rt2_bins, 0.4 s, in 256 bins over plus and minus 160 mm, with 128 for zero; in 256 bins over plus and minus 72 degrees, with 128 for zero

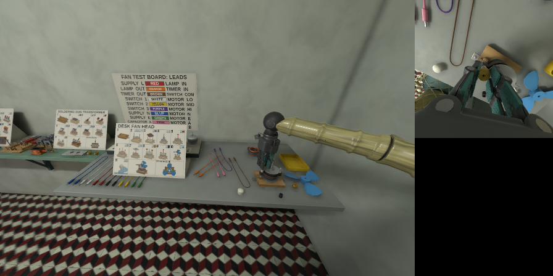R 721 -287 113, 0 0 -100, 19 -98 0, 23. Base. Camera 142 0 557, 89 1 -46, 1 -100 0

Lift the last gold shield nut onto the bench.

0 128 127 128 128 128 208 212 128 128 128
